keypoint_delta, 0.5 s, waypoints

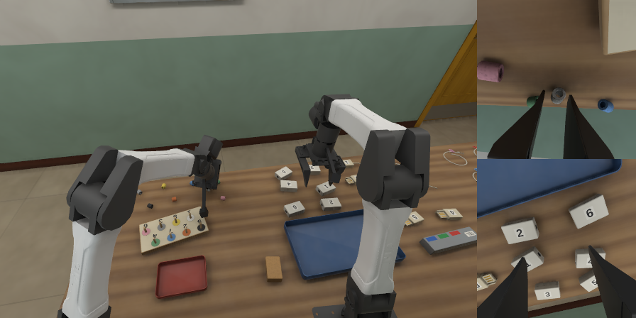R 250 534 493, -2 100 1, -100 -2 -8, 75. L -109 638 566, 4 80 60, -99 -5 13, 28. Camera 1453, 0 66 75, 100 0 0

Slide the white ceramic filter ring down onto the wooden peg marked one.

L500500500504500499496500501
